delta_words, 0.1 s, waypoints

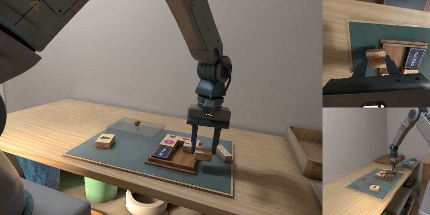R 139 266 579, 0 100 0, -99 0 15, 46. Base. Camera 341, 2 26 97, 100 -7 0

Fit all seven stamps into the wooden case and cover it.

R left 30 away 42 cw 7 close 10 B500500500
